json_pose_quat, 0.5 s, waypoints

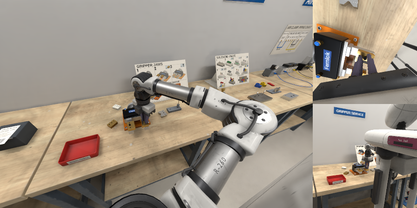R 635 -129 970, 0 0 -100, -89 -46 0, 14. Base. Camera 250 -34 1384, 73 -31 -61, -39 -92 0
{"arm": {"position": [0.635, -0.129, 0.970], "rotation": [0.000, 0.853, -0.522, -0.002], "gripper": 0.014}, "base": [0.000, 0.000, 0.000]}

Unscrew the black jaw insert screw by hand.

{"arm": {"rotation": [-0.001, 0.464, -0.886, -0.002]}}
